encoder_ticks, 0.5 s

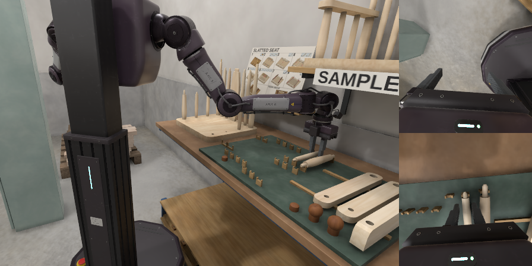R joints 9 33 75 62 1 -94 -31, 193 -765 814, 2 -3 -100, -75 -66 1, 29. L joints 44 43 -124 93 -34 -44 119, 188 269 574, -1 23 -97, -29 -93 -22, 110. Torso joints 741. Base. Camera -720 -475 1162, 93 20 -32, 22 -98 3
2149,2424,2905,2757,2065,974,1698,29,2551,2534,640,3104,1665,1547,3400,110,741,0,0,2048

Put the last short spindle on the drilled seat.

2148,2420,2905,2745,2064,990,1699,0,2551,2534,640,3104,1665,1547,3400,110,741,0,0,2048
